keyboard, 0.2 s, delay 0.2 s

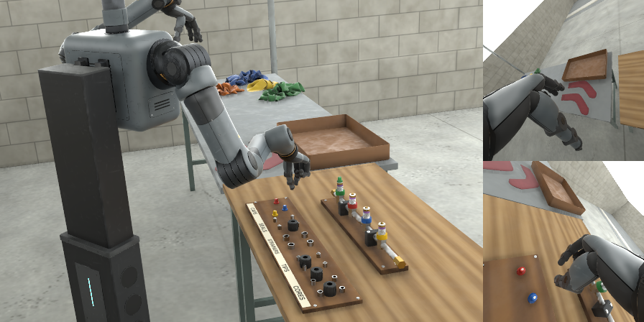R 128 762 1880, 0 100 0, 59 0 81, 10, tips 17 28 123, 25 65 125, 6 44 75, -13 40 67. L -217 310 2186, 0 100 0, -61 0 -79, 96, tips 17 13 122, 29 -106 123, 6 -107 125, -18 -107 121. Base. Camera 841, -2 34 94, 100 7 0

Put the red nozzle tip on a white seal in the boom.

R> a18 f13 w7 q2 x1
